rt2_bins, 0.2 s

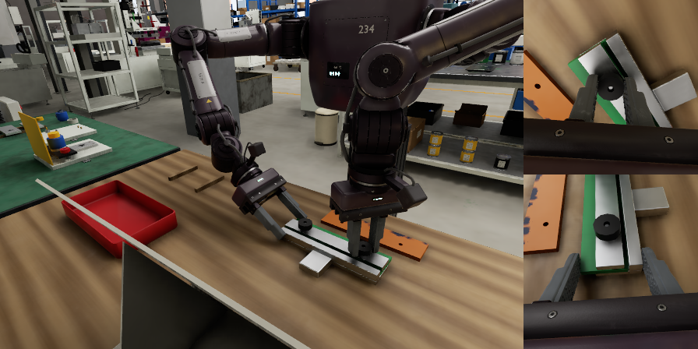R 468 50 870, 1 84 -55, 100 -1 0, 64. L 470 206 890, 0 0 -100, 79 -62 0, 26. Base. Camera 894 366 1240, -67 -60 -43, -65 76 -5

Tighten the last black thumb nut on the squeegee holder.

0 128 128 128 128 128 128 145 128 128 128 128 128 44 228 128 128 128
